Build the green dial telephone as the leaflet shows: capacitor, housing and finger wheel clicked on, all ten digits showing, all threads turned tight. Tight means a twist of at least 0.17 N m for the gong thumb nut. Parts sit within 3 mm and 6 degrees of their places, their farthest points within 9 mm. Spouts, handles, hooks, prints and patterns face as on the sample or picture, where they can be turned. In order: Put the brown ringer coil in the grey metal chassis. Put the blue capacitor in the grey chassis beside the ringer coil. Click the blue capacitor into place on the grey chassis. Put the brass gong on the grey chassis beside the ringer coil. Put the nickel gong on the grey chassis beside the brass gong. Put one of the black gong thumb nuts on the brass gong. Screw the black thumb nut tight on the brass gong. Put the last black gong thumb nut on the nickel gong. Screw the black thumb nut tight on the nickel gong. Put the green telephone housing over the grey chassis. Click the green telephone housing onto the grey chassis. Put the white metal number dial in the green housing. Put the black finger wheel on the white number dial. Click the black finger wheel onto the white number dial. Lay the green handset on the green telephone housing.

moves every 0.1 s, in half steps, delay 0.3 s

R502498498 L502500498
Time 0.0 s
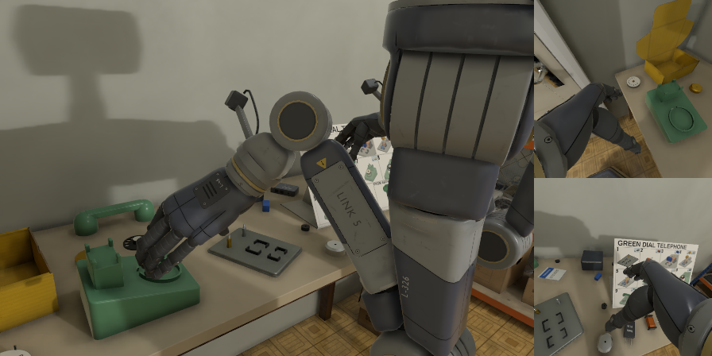C520 R548560465452587509492485599096t515488623i521606624m504606625r487607622l472604602e610579397 L473566362479588542583494555096t515512623i521394624m504394625r487393622l472396602e547581329

hold
Ri501500500r500489501l500498501
Ri502500500m501500500r500458494l502476507
Rm502500500r502436467l506446496
Rm502500500r503447447l507438468
Ri501500500r502475452l504461454
Rl501487464
Rl501500485
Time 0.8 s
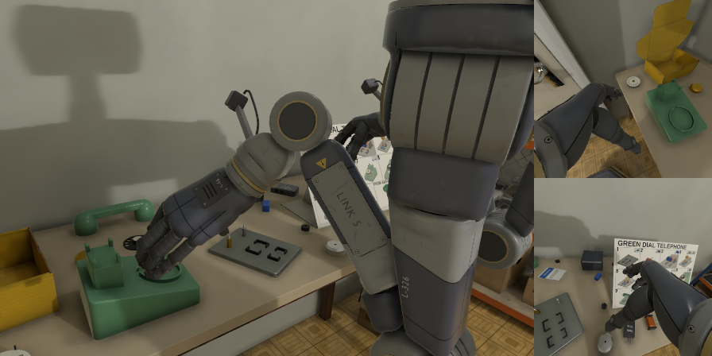C520 R548560465452587509492485599096t515488623i523605624m505606625r488565615l474579609e610579397 L473566362479588542583494555096t515512623i521394624m504394625r487393622l472396602e547581329

Rt500501500i500499500m500499500r500500498l501500494
R506504501500504500500t500509501i500488501m500491500l501500496
R513512504500512498500t500511501i500485501m500488500
R520522509499522494500t500515501i500486500m500488500
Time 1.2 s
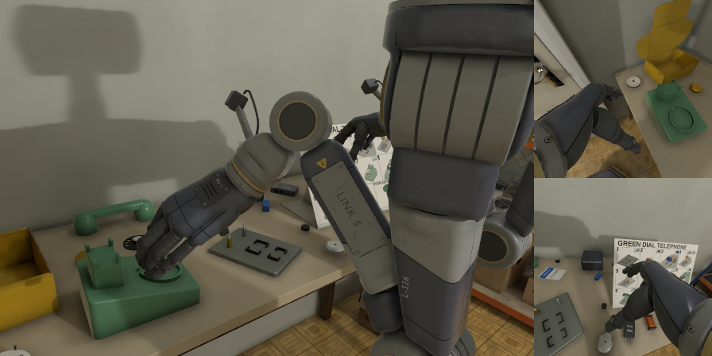C520 R548560465452587510492485599096t515488623i524605624m506606625r490540567l478539563e610579397 L473566362479588542583494555096t515512623i521394624m504394625r487393622l472396602e547581329

R526530511501528492500t500512500i500489500m500488500
R531534513501532492500t500513500i500488500m500488500
R531534513501534492500t500514500i500488500m500488500
R533534512498534490500t500506500i500495500m500488500
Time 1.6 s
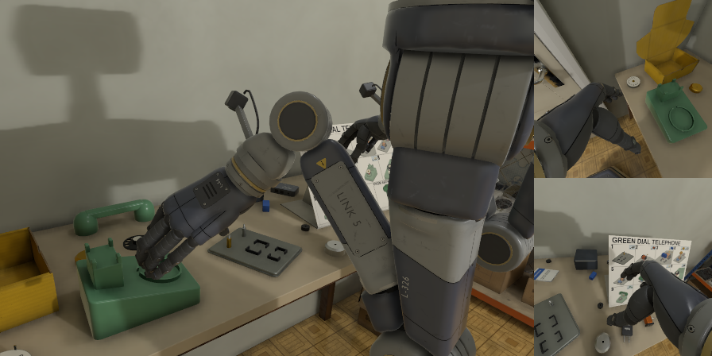C520 R551563467455588513501486599079t515499624i524591625m506595625r490540567l479539560e611579395 L473566362479588542583494555096t515512623i521394624m504394625r487393622l472396602e547581329

R533534514499534492500t500504500i500496500m500495500
R531534515499534492500t500503500m500496500
R531536515497534492500
R533536516495534495500t500504500i500498500m500496500r500501499
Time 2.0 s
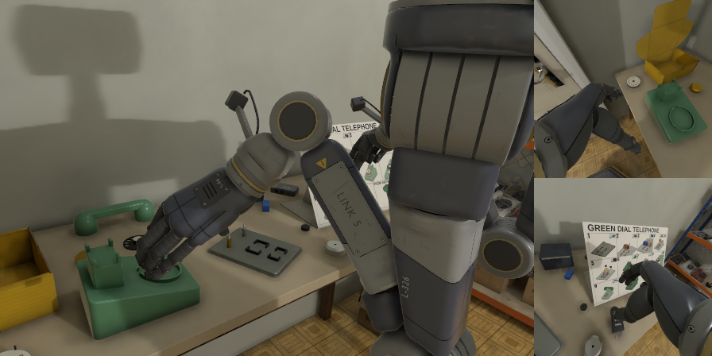C520 R558571470466591523525485596050t515514624i524578625m506581625r490540567l479539560e612580392 L473566362479588542583494555096t515512623i521394624m504394625r487393622l472396602e547581329

R534536518493534495500t501514498i499492499m500491498r500500497l500500498
R534538518491532496500t500501500i501500500m501500500r500501500l501500500
R534538518489532498500t500498500i500502500m500502500r500500501
R536536518488534500500m500505501l500500501
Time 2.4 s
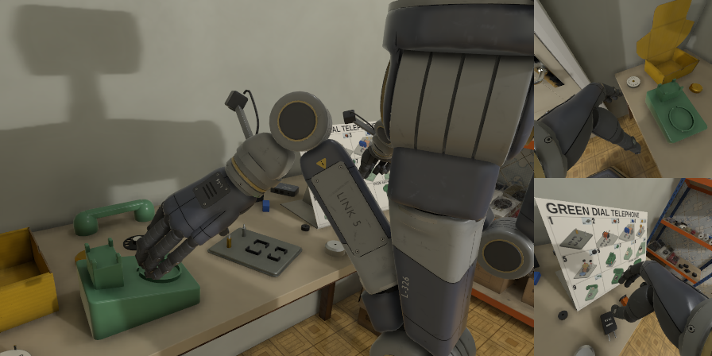C520 R567580475479594528552486585043t515517624i523576625m506576625r490540566l479539560e611580393 L473566362479588542583494555096t515512623i521394624m504394625r487393622l472396602e547581329

R535536516488532500500i500502500
R536536518488532500500
R536538520486532503500
R534544518488530502500
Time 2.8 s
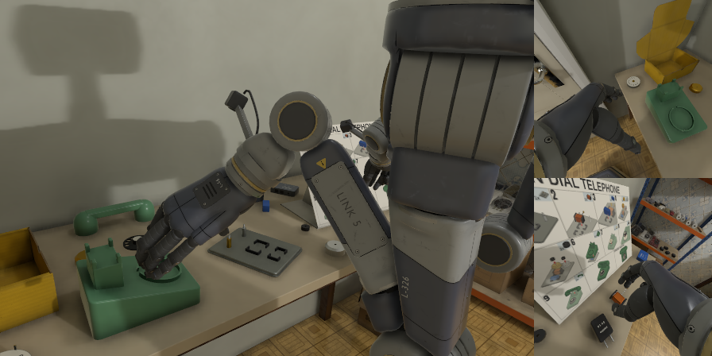C520 R574589479487596524571492570043t515518624i523576625m506576625r490540566l479539560e608579396 L473566362479588542583494555096t515512623i521394624m504394625r487393622l472396602e547581329

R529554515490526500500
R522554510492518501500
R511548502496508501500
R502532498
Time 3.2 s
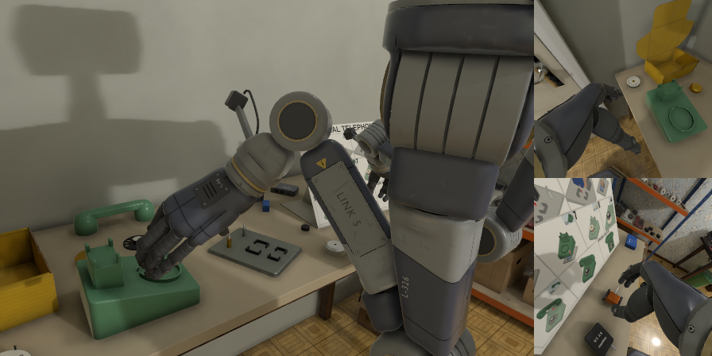C520 R581597483491598518584498554043t515518624i524576625m506576625r490540566l478539560e606577399 L473566362479588542583494555096t515512623i521394624m504394625r487393622l472396602e547581329

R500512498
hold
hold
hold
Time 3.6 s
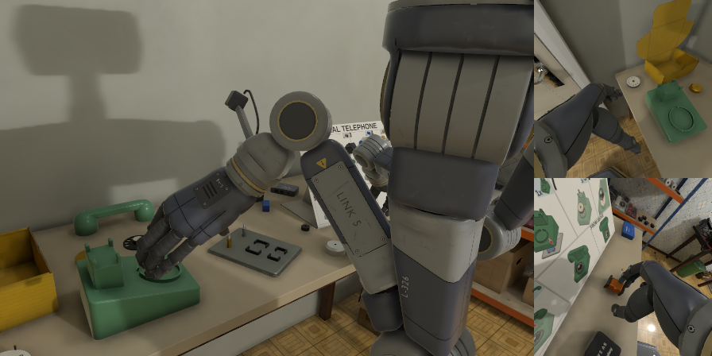C520 R584608484492599515589500546043t515518624i524576625m506576625r490540566l478539560e606577400 L473566362479588542583494555096t515512623i521394624m504394625r487393622l472396602e547581329

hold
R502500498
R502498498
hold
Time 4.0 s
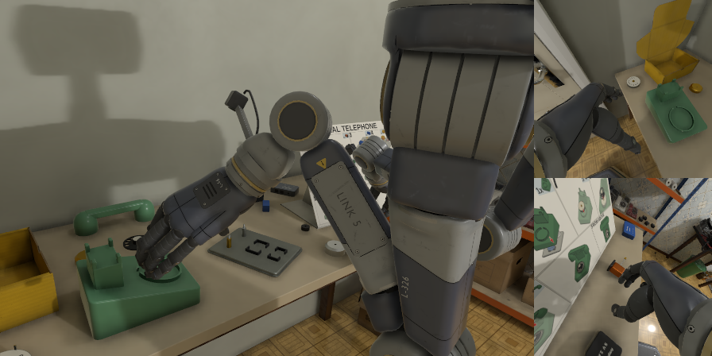C520 R584608484492598515589500546043t515518624i524576625m506576625r490540566l478539560e606577400 L473566362479588542583494555096t515512623i521394624m504394625r487393622l472396602e547581329

hold
R502494498
R504476499500502500500
R511458506
R534462530500508500500
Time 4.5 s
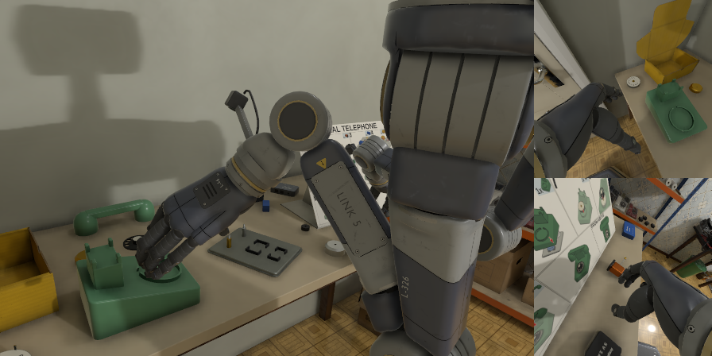C520 R584608484492599515589500546043t515518624i524576625m506576625r490540566l478539560e606577399 L473566362479588542583494555096t515512623i521394624m504394625r487393622l472396602e547581329

R559478554500516502500
R568500561500518502500
R563520554500516500500
R538534532500510500500
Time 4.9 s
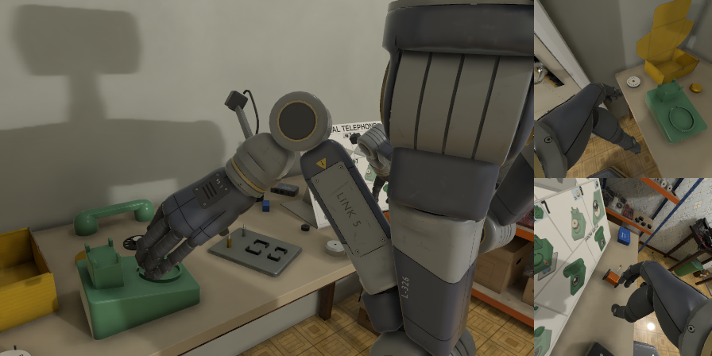C520 R591601491492598516592501540043t515518624i524576625m506576625r490540566l478539560e604575405 L473566362479588542583494555096t515512623i521394624m504394625r487393622l472396602e547581329

R512538510502504500500
R502526498
hold
hold
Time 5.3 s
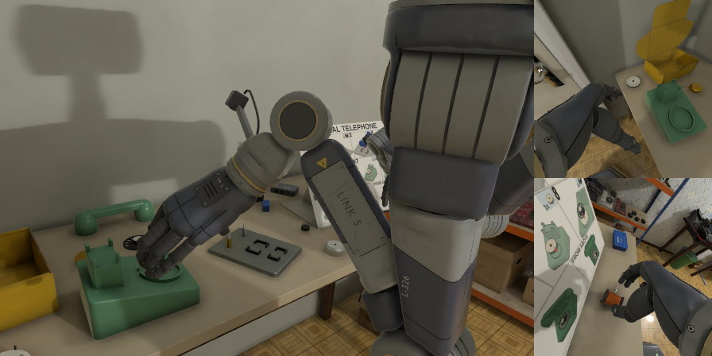C520 R600607499493598516595501533043t515518624i524576625m506576625r490540566l478539560e604573409 L473566362479588542583494555096t515512623i521394624m504394625r487393622l472396602e547581329

hold
hold
R500508498t500503500i500499500m500499500
R497518496t500509499i500496500m500496499r500500498l501500498
R499522496t500503500i500499500m500498500r500500499l501500500
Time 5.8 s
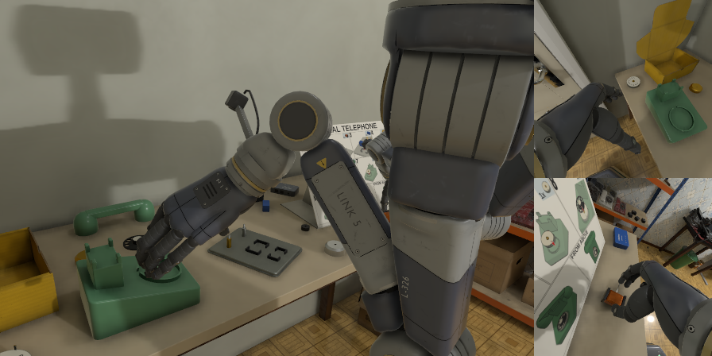C520 R600609499494598517595501533043t515518624i524576625m506576625r490540566l478539560e605574409 L473566362479588542583494555096t515512623i521394624m504394625r487393622l472396602e547581329

R500522498t500509499i500495500m500495499r500500498l500500498
R502520498t500497500i500499500m500500501r500500501l500500501
R502516498
Rt500495501i500501500
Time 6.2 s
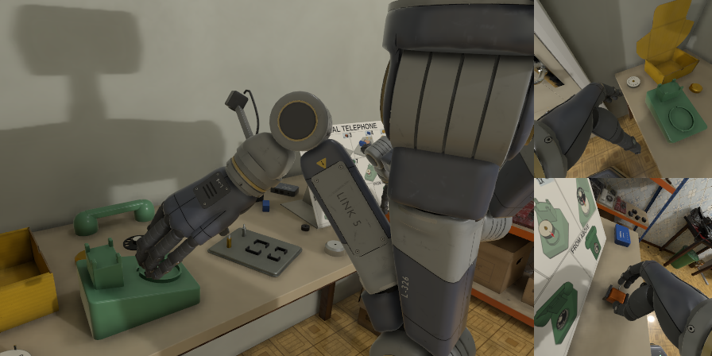C520 R599613499494598517595501533035t515523624i524574625m506573625r490540565l479539559e605574408 L473566362479588542583494555096t515512623i521394624m504394625r487393622l472396602e547581329

hold
Rt500503500i500496500m500495499
Rt500512500i500488500m500487499
Rt500513500m500487500
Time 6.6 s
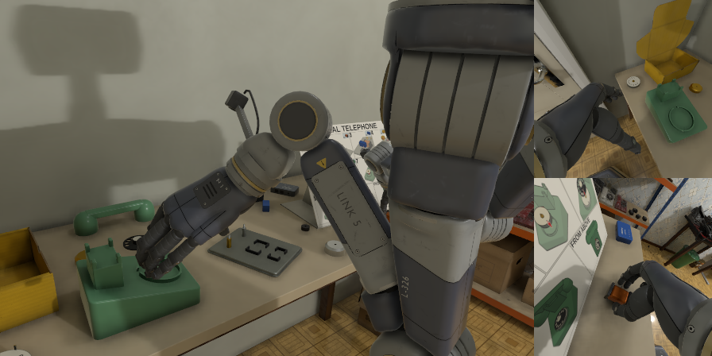C520 R600616499494598517595501533038t515520624i524573625m506574626r490540566l479539560e605574408 L473566362479588542583494555096t515512623i521394624m504394625r487393622l472396602e547581329

Rt500501500i500499500m500499500
R500500498t501507498i499499499m500500499r500500499l500500499
Rt501515495i499496498m500496497r500500497l501500497
Rt502520494i499492497m500492496
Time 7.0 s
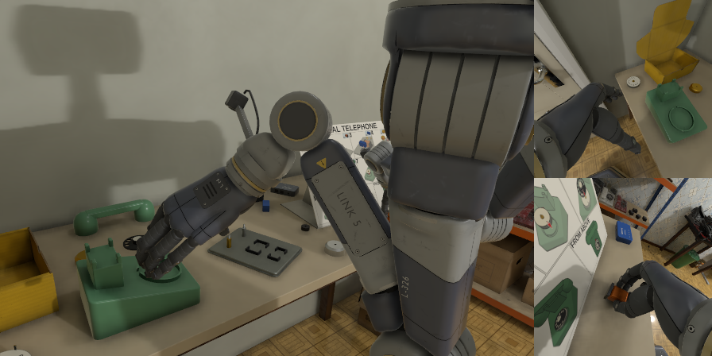C520 R600615499494598517595501533025t515525625i524565626m506565626r490540566l479539560e605574408 L473566362479588542583494555096t515512623i521394624m504394625r487393622l472396602e547581329

Rt501517494r500500497
Rt501518494i499489497m499489496r500500497l501501497
Rt501518495
Rr500500497
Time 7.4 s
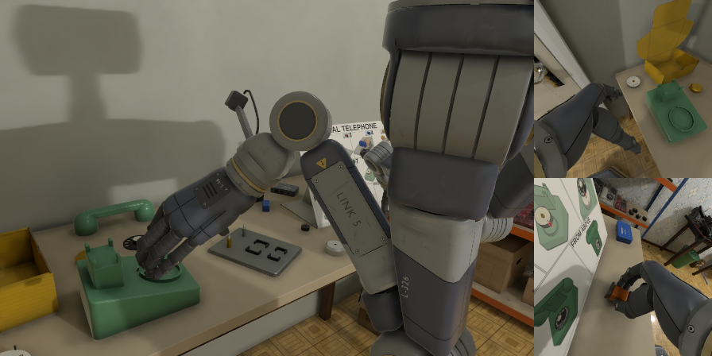C520 R599616499494598516595501533023t515528624i524566625m507566625r490540563l479539557e605574408 L473566362479588542583494555096t515512623i521394624m504394625r487393622l472396602e547581329

R502494498m500490497r500500497l500500498
R499474496
R495456495502496500500t502520494i498491498m500491497r500501497l500500498
R479454486506486499500
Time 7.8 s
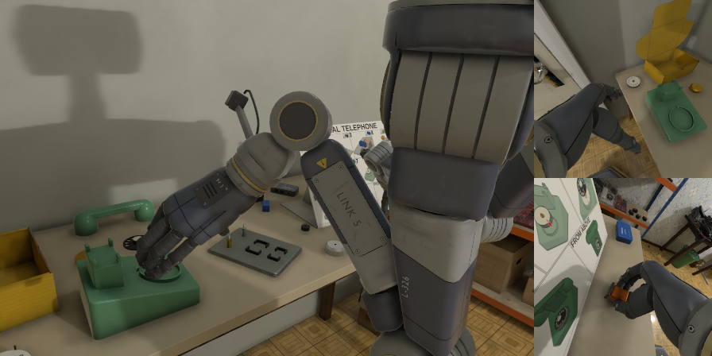C520 R599615499494598517595501533023t515527624i524565625m506565625r490540560l479540554e605574408 L473566362479588542583494555096t515512623i521394624m504394625r487393622l472396602e547581329

R465462474512476498500
R459470467514470497500r500501499l500501499
R457476467513468496500
R454482470513466496500
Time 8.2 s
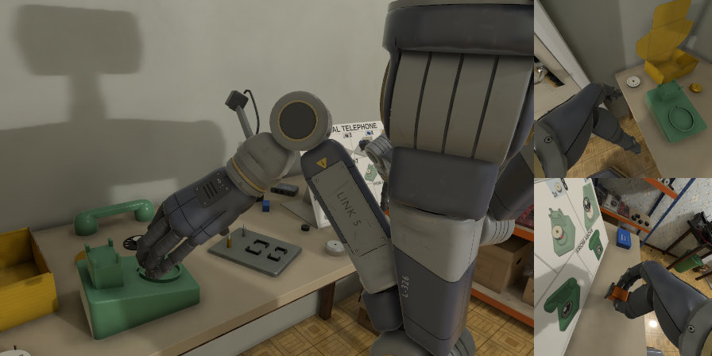C520 R596607497493598519592499539023t515528624i523566625m506566625r490541557l479540552e605575406 L473566362479588542583494555096t515512623i521394624m504394625r487393622l472396602e547581329

R454484470512466498500r499501499l500501499
R454486470510468498500
R452488470508468497500
R450492471505466495500
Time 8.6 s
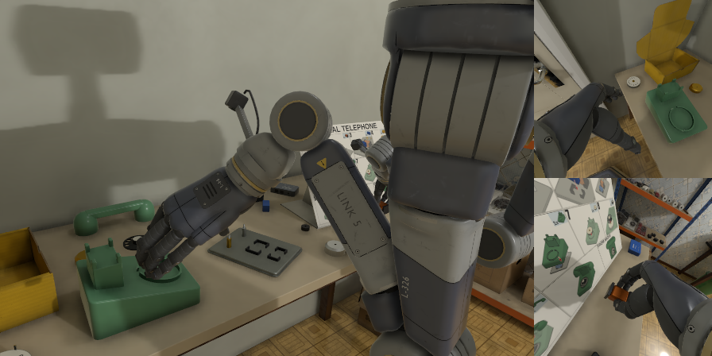C520 R586603490490596527579491561023t515528624i523566625m506565625r490541557l478541552e610579397 L473566362479588542583494555096t515512623i521394624m504394625r487393622l472396602e547581329

R450494473505464495500
R448496473503466495500
R446498473501466496500
R449498475501466496500
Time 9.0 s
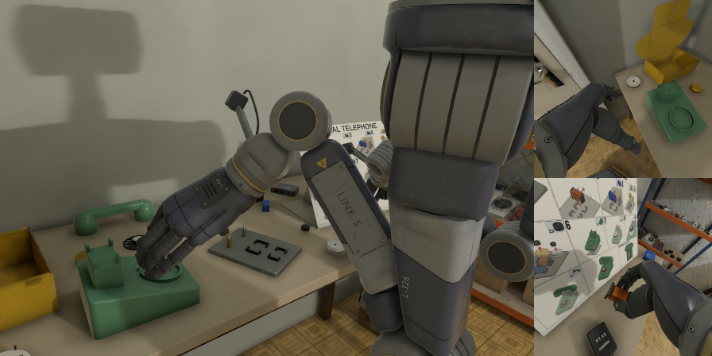C520 R575601484486595529560485578023t515528624i523566625m506565625r490542556l478542551e614581391 L473566362479588542583494555096t515512623i521394624m504394625r487393622l472396602e547581329

R449498475501466496500
R448498473501466496500
R448498473501466496500
R446498473503466493500
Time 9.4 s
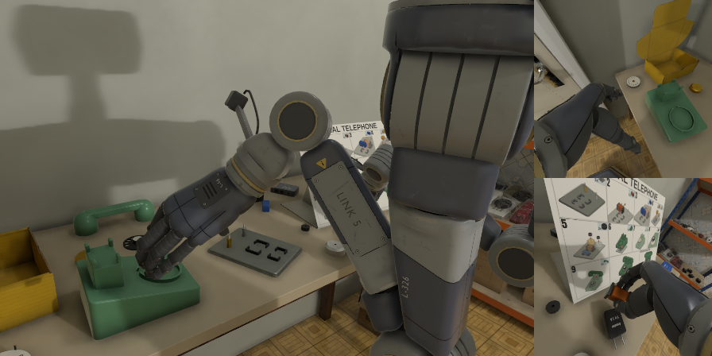C520 R561600477481595525534482592023t515528624i523566625m506565625r490542556l478542551e617582388 L473566362479588542583494555096t515512623i521394624m504394625r487393622l472396602e547581329

R446498473503464493500
R447498475501464496500
R449498475501466496500
R448498473501466496500
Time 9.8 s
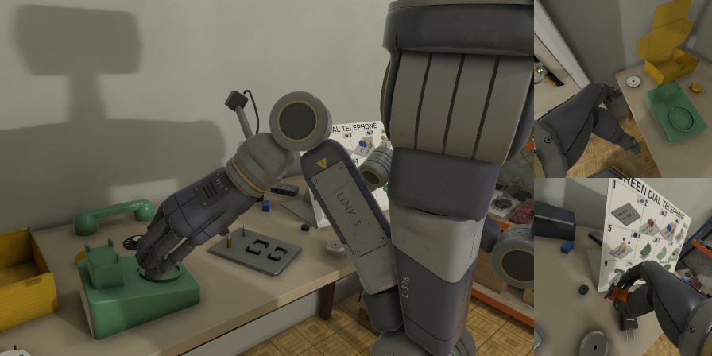C520 R549601471480596522507479598023t515528624i523566625m506565625r490542556l478542551e617582387 L473566362479588542583494555096t515512623i521394624m504394625r487393622l472396602e547581329

R446498473501466496500
R447496475501466494500
R449496475501466494500
R448498473501466496500
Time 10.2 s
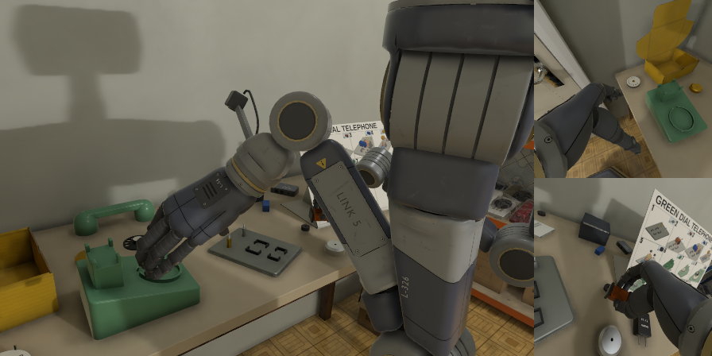C520 R538601466478596517483479596023t515528624i523566625m506565625r490542556l478542551e616581388 L473566362479588542583494555096t515512623i521394624m504394625r487393622l472396602e547581329

R446498473501466496500
R446498473501464496500
R447498475501464496500
R449498475501466496500
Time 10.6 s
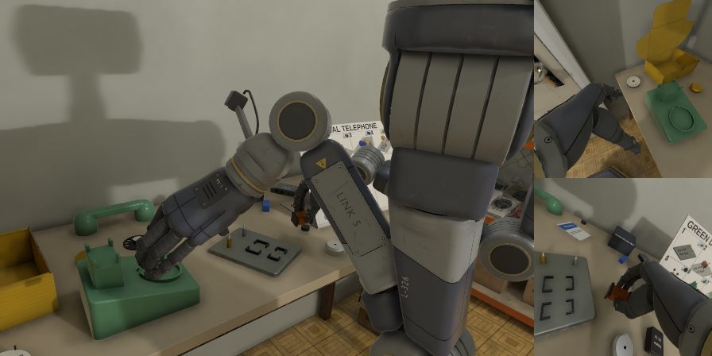C520 R524601460479597512454480587023t515528624i523566625m506565625r490542556l478542551e612580392 L473566362479588542583494555096t515512623i521394624m504394625r487393622l472396602e547581329

R448496473501466496500
R448496473501466494500
R447498475501466494500
R449508475501468496500
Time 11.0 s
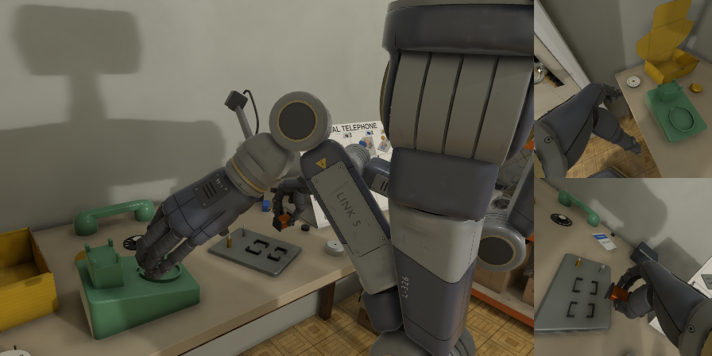C520 R514601455480598508434481573023t515528624i523566625m506565625r490542556l478542551e608579396 L473566362479588542583494555096t515512623i521394624m504394625r487393622l472396602e547581329

R455516478502472498500
R473528487502482498500
R493536495500492500500
R502524498
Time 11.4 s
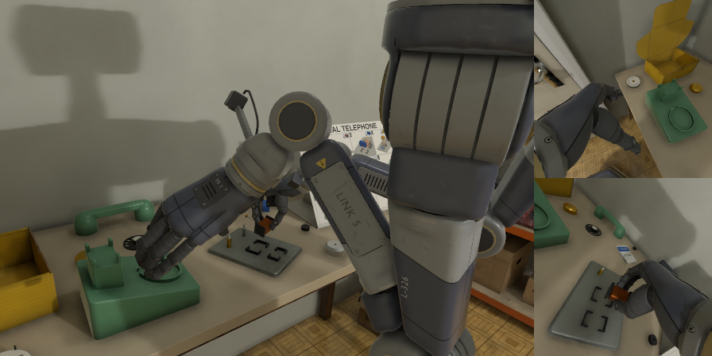C520 R501603449484599504416484552023t515528624i523566625m506565625r490542556l478542551e601575403 L473566362479588542583494555096t515512623i521394624m504394625r487393622l472396602e547581329

hold
hold
hold
hold
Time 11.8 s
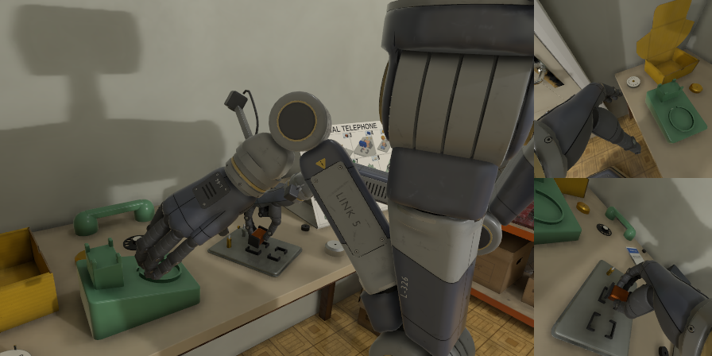C520 R499608448484599503414484549023t515528624i523566625m506565625r490542556l478542551e601575403 L473566362479588542583494555096t515512623i521394624m504394625r487393622l472396602e547581329

R502500500500502502500
R502506500501502504500
R502508500501500506500
R502506500
R502504498
R499502496
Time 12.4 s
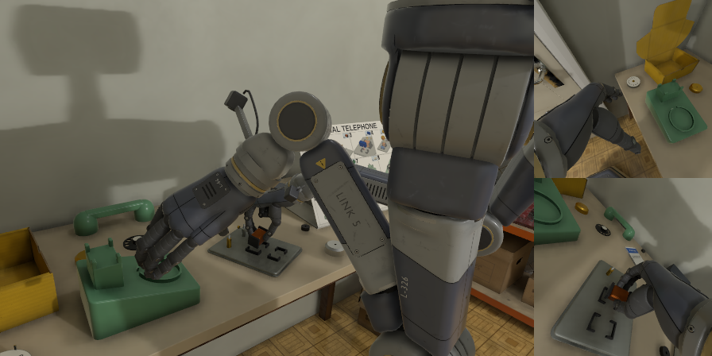C520 R499609448483598503415483550023t515528624i523566625m506565625r490542556l478542551e601575402 L473566362479588542583494555096t515512623i521394624m504394625r487393622l472396602e547581329

R499500494
R499498494498500500500
R499498496494500503500
R502500500491500506500t502519494i500491497m499490495r500501500
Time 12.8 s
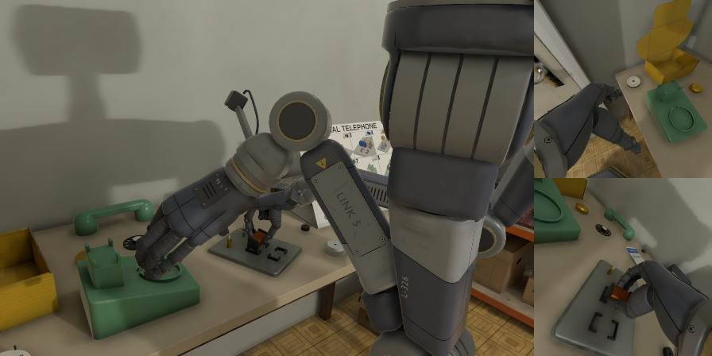C520 R499610448481598504415482549023t515528624i523566625m506565625r490542556l478542551e602575402 L473566362479588542583494555096t515512623i521394624m504394625r487393622l472396602e547581329

R504502501491500506500
R504500501491498506500
R506500499
R508498499498500502500
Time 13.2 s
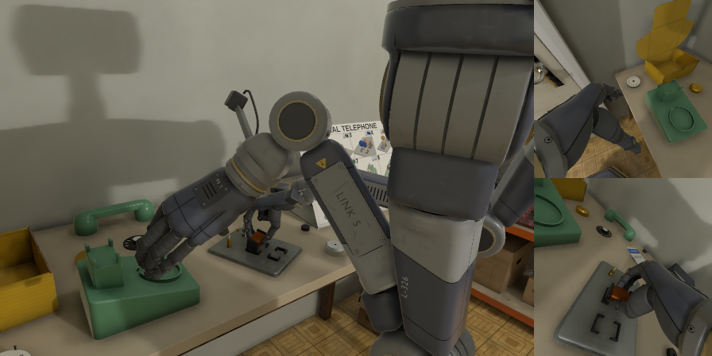C520 R499610448479598500415482550023t514528624i523565625m506566625r490542556l478542551e602575402 L473566362479588542583494555096t515512623i521394624m504394625r487393622l472396602e547581329

R508498497498500498500
R504498497497500494500
R500500500494500491500
R498502500492500487500
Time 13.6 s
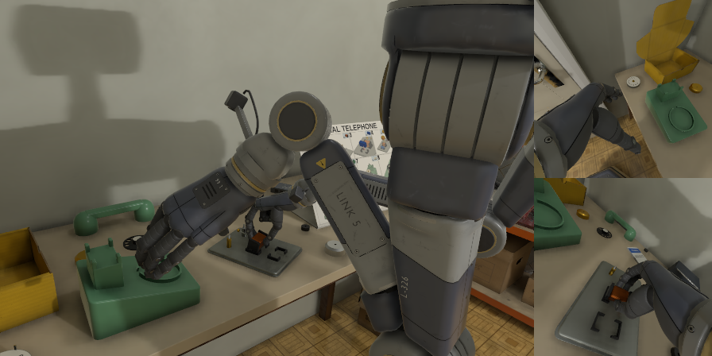C520 R500611448476597495415482550023t515528624i524565625m506565624r490543556l478542551e603576402 L473566362479588542583494555096t515512623i521394624m504394625r487393622l472396602e547581329

R498502500491500483500
R498504500491500485500
R498506500494500491500
R500508500
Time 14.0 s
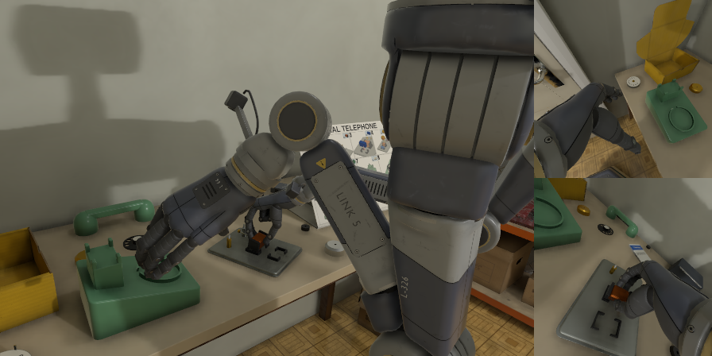C520 R499611448484598491414491551023t515528624i524566625m506566624r490543556l478542551e598573405 L473566362479588542583494555096t515512623i521394624m504394625r487393622l472396602e547581329

R502508500500500498500m500491497
R502508500
hold
hold
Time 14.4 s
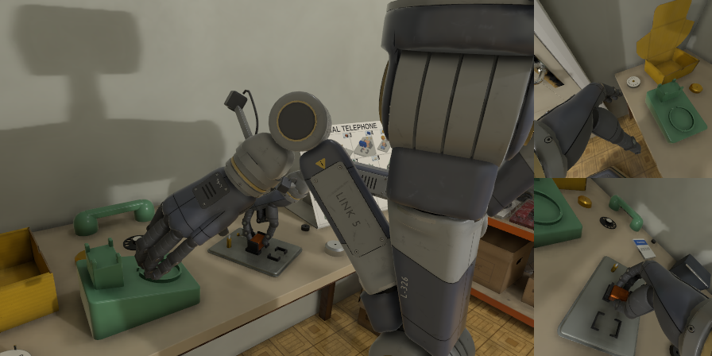C520 R499612448490599487414498551022t516528624i524566625m506565624r490543556l478542551e596571407 L473566362479588542583494555096t515512623i521394624m504394625r487393622l472396602e547581329

R502498500
hold
hold
hold
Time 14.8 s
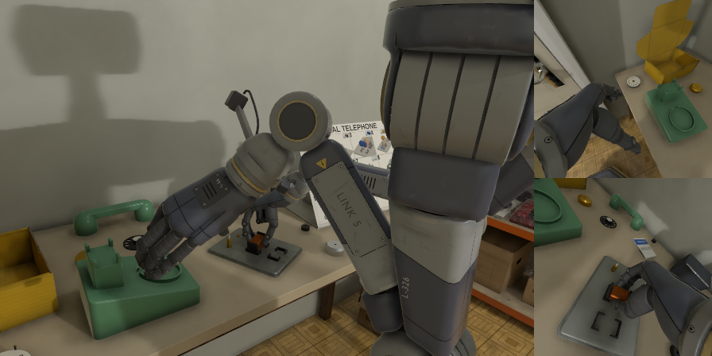C520 R499612448491599487414499551022t516528624i525566625m506565624r490543556l478542551e595571407 L473566362479588542583494555096t515512623i521394624m504394625r487393622l472396602e547581329

R502498500
hold
hold
hold
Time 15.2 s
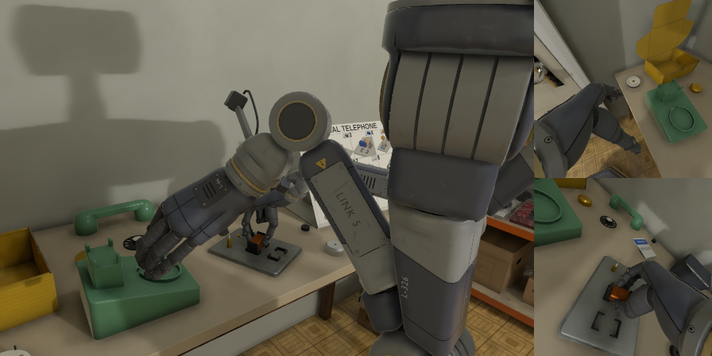C520 R499612448491599487414499551023t516528624i525566625m506565624r490543556l478542551e596571407 L473566362479588542583494555096t515512623i521394624m504394625r487393622l472396602e547581329

hold
Rt500510498i499495499m500495499
Rt500501500i500499500m500499500
Rt500499500i500501500m500501500
Rt500498500i500503500m500503500
